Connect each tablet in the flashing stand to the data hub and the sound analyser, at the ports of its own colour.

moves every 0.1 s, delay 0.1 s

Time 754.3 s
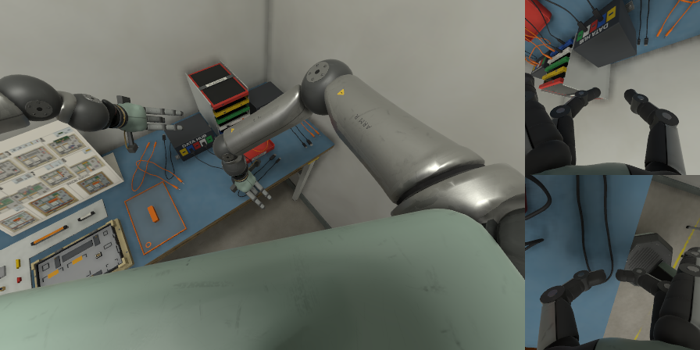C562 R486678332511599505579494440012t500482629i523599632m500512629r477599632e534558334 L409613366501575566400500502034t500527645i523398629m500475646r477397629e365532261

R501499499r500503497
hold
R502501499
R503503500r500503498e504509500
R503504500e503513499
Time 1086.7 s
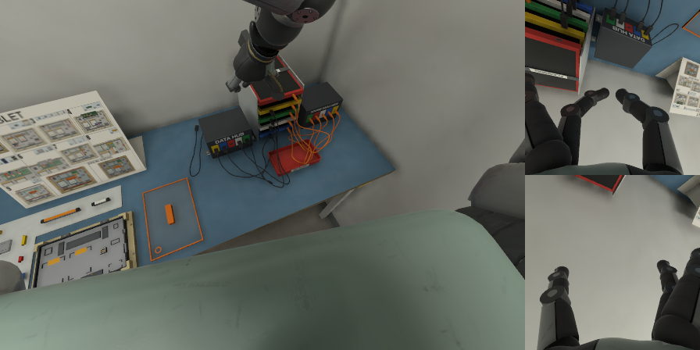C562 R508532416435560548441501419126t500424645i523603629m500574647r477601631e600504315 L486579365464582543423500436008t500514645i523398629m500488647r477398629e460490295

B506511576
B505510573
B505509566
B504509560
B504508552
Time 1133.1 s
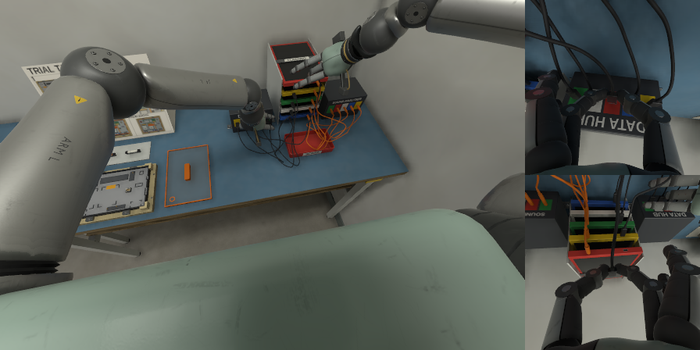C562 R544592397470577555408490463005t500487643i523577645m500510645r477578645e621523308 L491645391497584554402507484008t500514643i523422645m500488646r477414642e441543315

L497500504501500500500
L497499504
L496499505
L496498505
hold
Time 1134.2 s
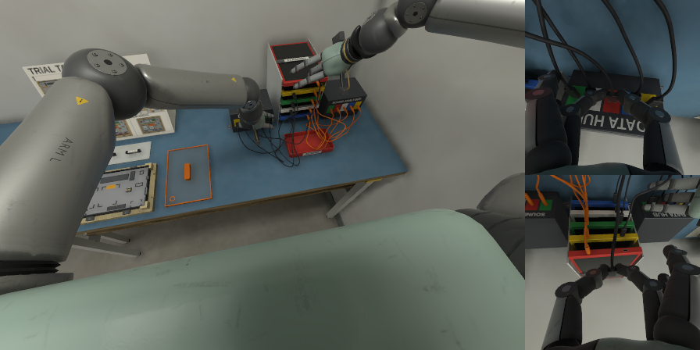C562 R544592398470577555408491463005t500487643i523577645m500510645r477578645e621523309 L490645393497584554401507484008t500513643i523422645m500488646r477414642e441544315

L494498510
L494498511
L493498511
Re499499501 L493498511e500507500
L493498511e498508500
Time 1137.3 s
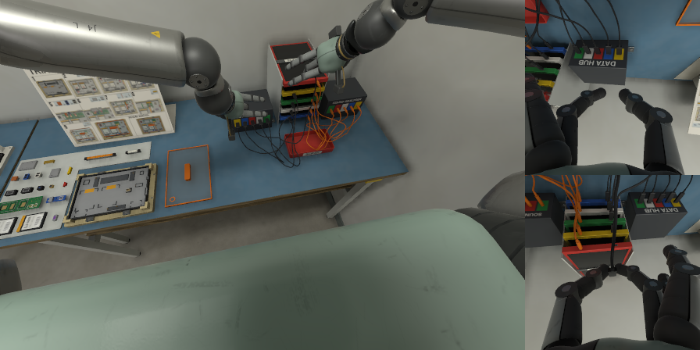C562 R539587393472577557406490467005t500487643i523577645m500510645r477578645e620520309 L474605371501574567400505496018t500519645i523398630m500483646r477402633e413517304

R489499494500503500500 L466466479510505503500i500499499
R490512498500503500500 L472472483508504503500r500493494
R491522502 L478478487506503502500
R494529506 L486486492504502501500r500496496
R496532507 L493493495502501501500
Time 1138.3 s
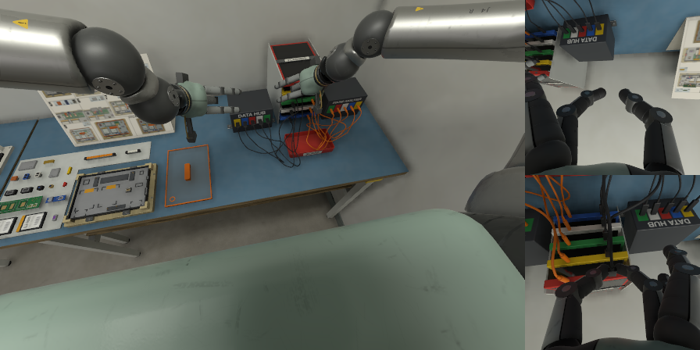C562 R532607396475577558405490471005t500487643i523577645m500510645r477578645e612525318 L458588362504563578400500506018t500519645i523399630m500483646r477398629e391509287

hold
hold
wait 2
R500497501500501499500
R499496503500501498500
R498496505499501498500
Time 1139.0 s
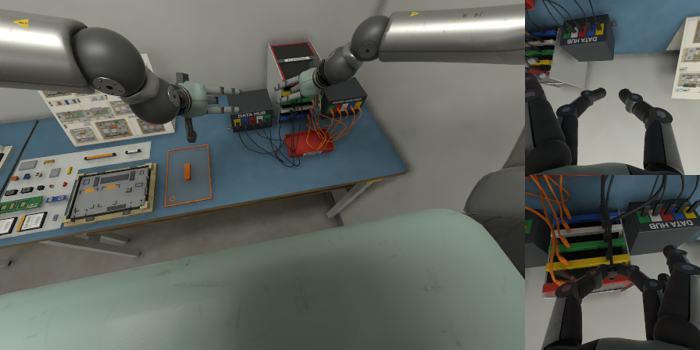C562 R532608397475577558405491472005t500487643i523577645m500510645r477578645e611526319 L458588362504563578400500506018t500519645i523399630m500483646r477397629e391509287

R499496505
R499497504500500499500
R499499503
R499501502
R499500502t500534478m500449452
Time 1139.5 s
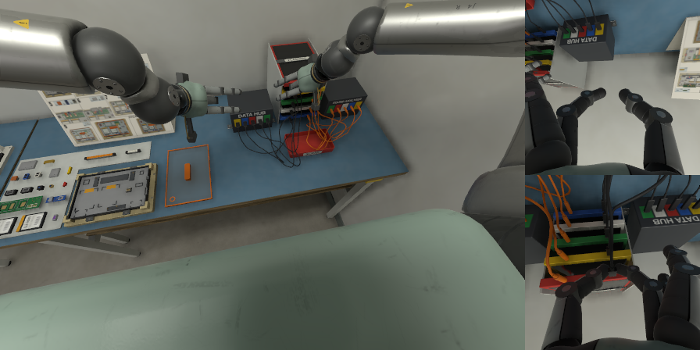C562 R532608400477578558404493473005t500487643i523577645m500510645r477578645e608525321 L458588362504563578400500506018t500519645i523399630m500483646r477397629e391509287

R499500503
R498500503
R498499502
R499498502
R500498502
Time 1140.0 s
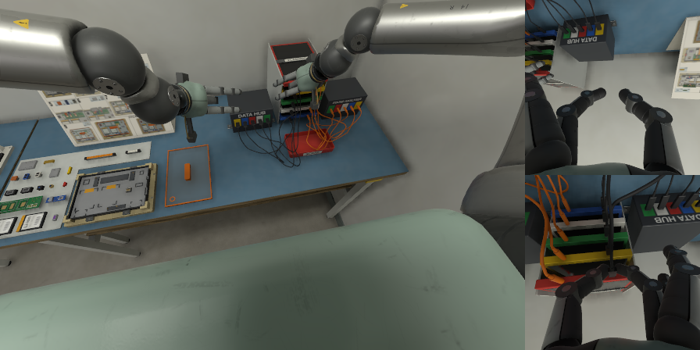C562 R531608402477579558404493472005t500488643i523577645m500510645r477578645e607525322 L458588362504563578400500506018t500519645i523399630m500483646r477397629e391509287

R500498502
hold
hold
hold
R499498501
hold
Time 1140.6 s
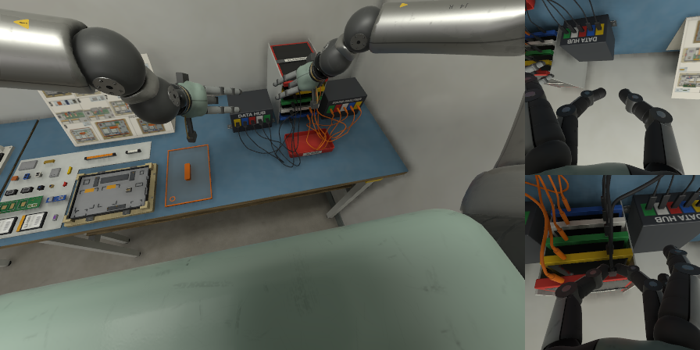C562 R531608403477579557404493472005t500488643i523577645m500510645r477578645e607525322 L458588362504563578400500506018t500519645i523399630m500483646r477397629e391509287

R499498502
R499498504
R498497506
R498497506
R498497506
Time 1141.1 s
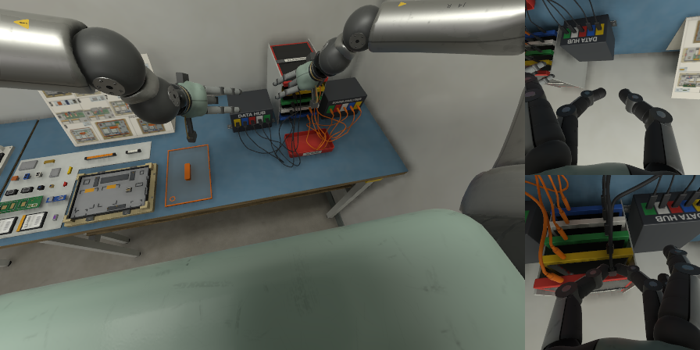C562 R531608404477579557404493472005t500488643i523577645m500510645r477578645e606525323 L458588362504563578400500506018t500519645i523399630m500483646r477397629e391509287

R498498506
R498497506
R498497505
R498497506
hold
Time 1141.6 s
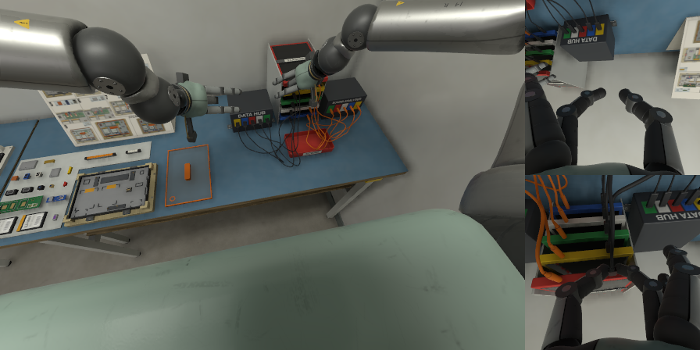C562 R531608405478579557404493472005t500488643i523577645m500510645r477578645e605525323 L458588362504563578400500506018t500519645i523399630m500483646r477397629e391509287

hold
hold
hold
R499497503
R499497502t500527485m500457467
R500498501t500510496m500482492
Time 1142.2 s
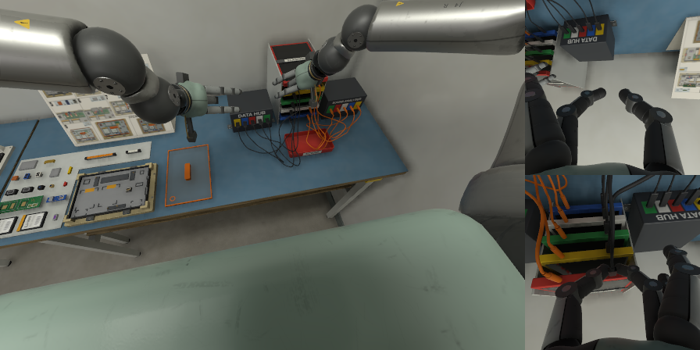C562 R531608404478579557404493472005t500488643i523577645m500510645r477578645e605526323 L458588362504563578400500506018t500519645i523399630m500483646r477397629e391509287

Rt500499500m500499500
Rm500500499
Rt500499500m500500499
hold
R500498499e497496501
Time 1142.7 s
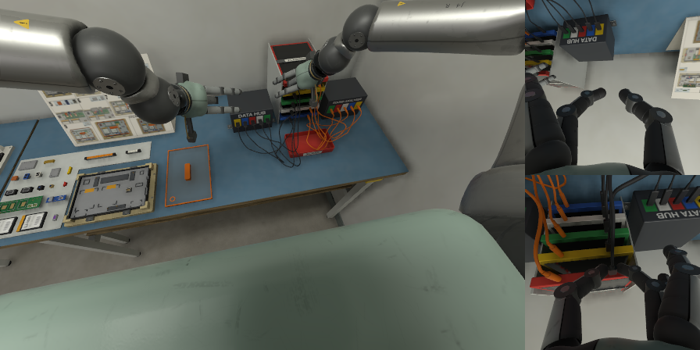C562 R531608404477578558404493472010t500485644i523577645m500513646r477578645e606526323 L458588362504563578400500506018t500519645i523399630m500483646r477397629e391509287

R500493495
R500486492
R502479488500500501500t500500499
R502474485i500502499m500499500r500502499
R503471482t500499501i500512494m500502501r500513493
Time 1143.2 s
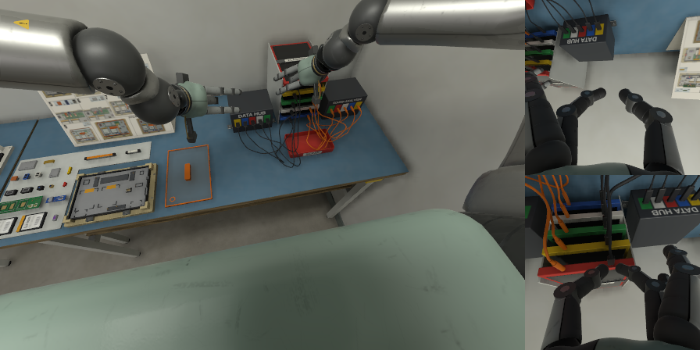C562 R532601401477578558404492472009t500485643i523577645m500512645r477578645e608523320 L458588362504563578400500506018t500519645i523399630m500483646r477397629e391509287

R502470482500500501500i500517491m500503501r500516491
R503468482501499501500t500498502i500516490m500503501r500515491e509487487
R504469481i500513491r500512491e509487487
R504472481500500500500i500510492r500510492
R503477484m500501500
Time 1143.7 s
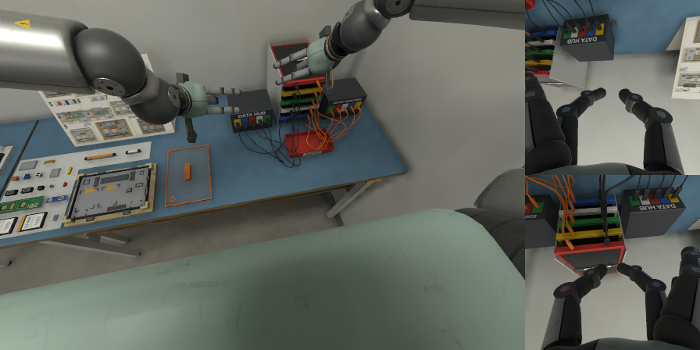C562 R534585392475577559405491471013t500483645i523597634m500515647r477596634e614517313 L458588362504563578400500506018t500519645i523399630m500483646r477397629e391509287

R502483488
R502489491i500502498r500502498
R501494495
hold
hold
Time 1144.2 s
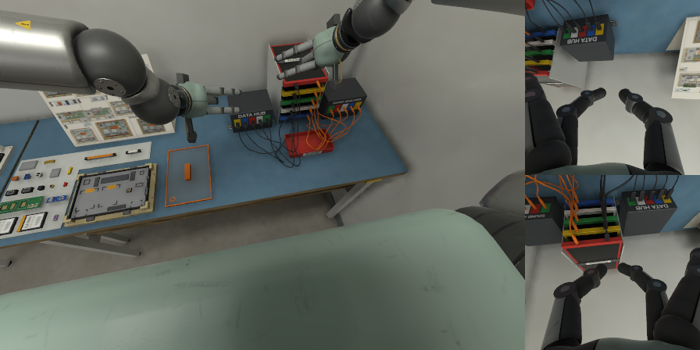C562 R535579387475577558404491472014t500483645i523602629m500515647r477602629e617515309 L458588362504563578400500506018t500519645i523399630m500483646r477397629e391509287

hold
R501499495499498499500t500497500m500504500 L496497493497503501500t500504500m500496500
R503500490499495498500t500493500m500507500 L493494486494506503500t500507500m500493500
R505500485498492497500t500490500m500510500 L489490479491509505500t500511500m500490500e485490478
R507500481497490495500t500488500m500511500 L485488473487512507500t500512500m500489500
R509501476496488494500t500487500m500512500 L481485467484515507500t500513500i500498498m500488500
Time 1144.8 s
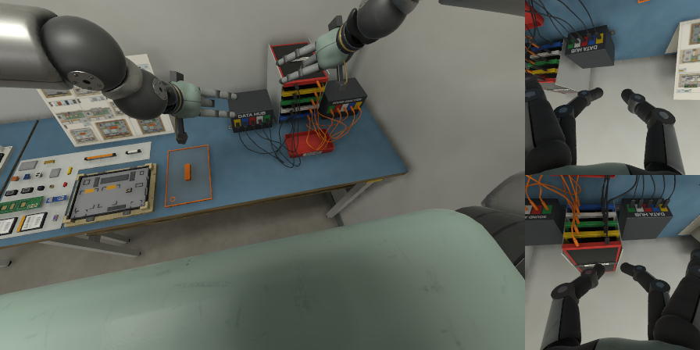C562 R537579384474579555407493465025t500478645i523602629m500521647r477602629e620516307 L456586356507570571401496514029t500524645i523399630m500477646r477397629e386507281

R510501473496485494500 L478484463482518507500m500491500
R510502474496484495500e512503486 L478484462482519507500m500494500
R510502475496485495500 L479484463482520506500
R510501478496487496500 L482487468485517504500
R508501482497489497500 L485490474488514503500
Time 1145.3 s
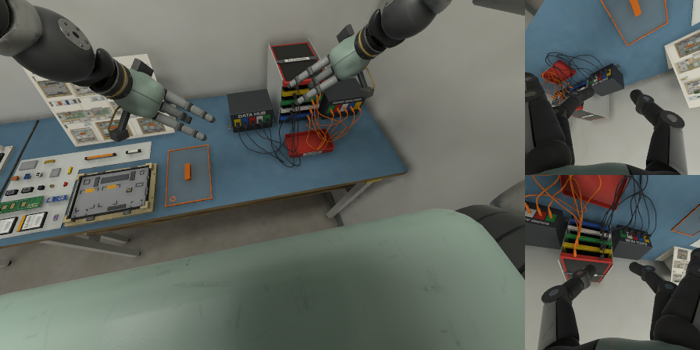C562 R542581371469585542419499442049t500466645i523602629m500533647r477602629e626518300 L445579337516589542412494547053t500536645i523399631m500465646r477397629e375504263

R505501487498493498500 L489493482491510502500
R503500491498496498500 L493495488494507501500t500501500
R502500495499498499500 L496497493
hold
L500499499499500500500
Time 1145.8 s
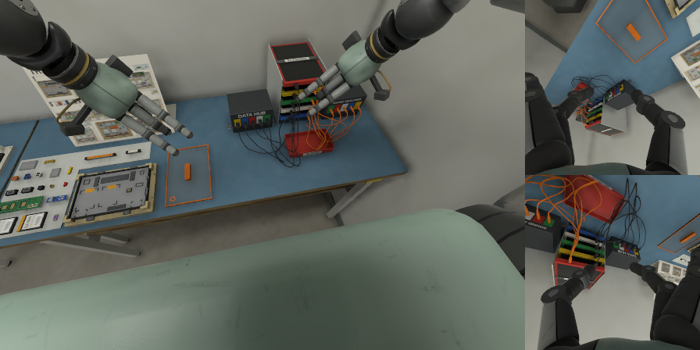C562 R545581365468588535427500432050t500465645i523602629m500533647r477602629e629520297 L440575328520595525422500562054t500537645i523399631m500465646r477397629e372504257

hold
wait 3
L500500498
hold
hold
L499500499
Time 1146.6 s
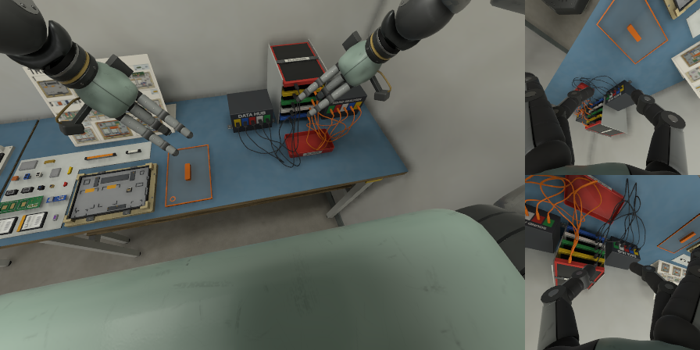C562 R545581365468588535427500432050t500465645i523602629m500533647r477602629e629520297 L441575328520595524422500562054t500537645i523399631m500465646r477397629e373504258

Le502497499
hold
hold
hold
hold
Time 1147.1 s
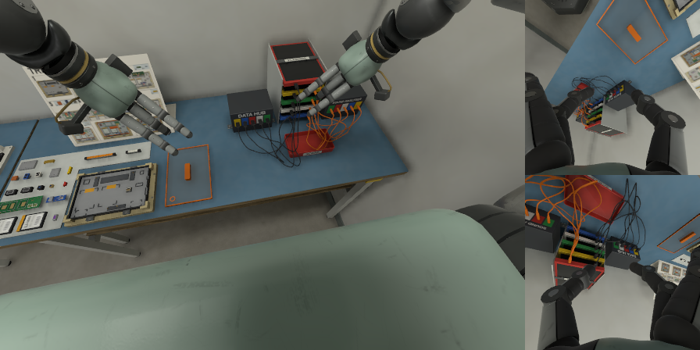C562 R545581365468588535427500432050t500465645i523602629m500533647r477602629e629520297 L440575328520595524422500562054t500537645i523399631m500465646r477397629e373503257

hold
hold
hold
hold
hold
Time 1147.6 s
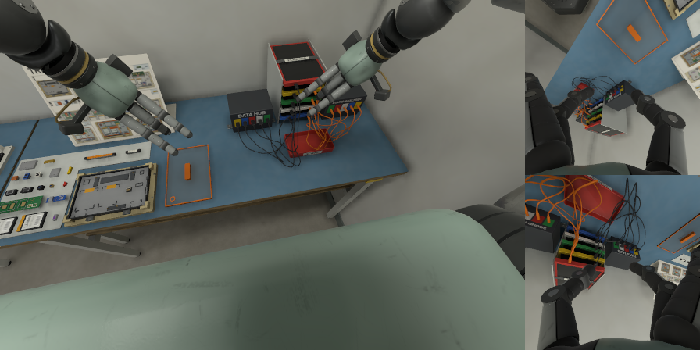C562 R545581365468588535427500432050t500465645i523602629m500533647r477602629e629520297 L440575328520595524422500562054t500537645i523399631m500465646r477397629e373503257

done
